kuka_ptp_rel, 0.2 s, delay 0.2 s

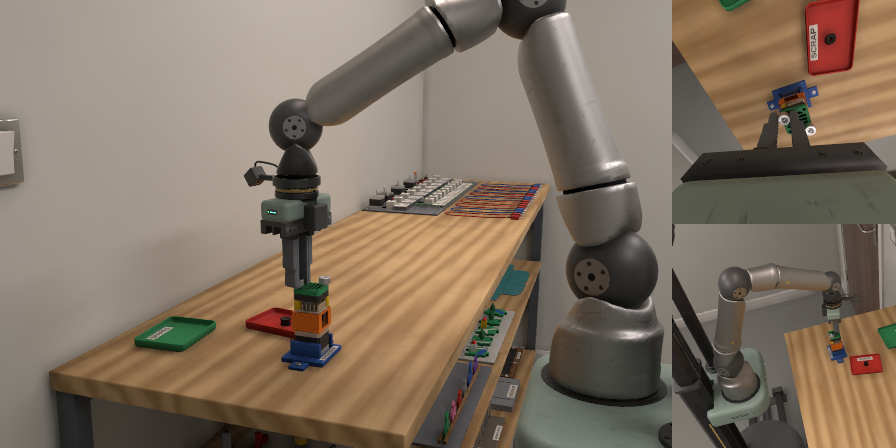R joints 26 16 41 112 -13 57 35, 473 70 128, 0 0 -100, -24 -97 0, 17. Torso joints 432. Camera 59 998 414, 35 -92 -20, -93 -36 0

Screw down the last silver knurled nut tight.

PTP_REL {A1 -4.08, A2 -0.72, A3 -5.05, A4 -0.06, A5 1.80, A6 -0.25, A7 22.49}
GRIP(0.4)
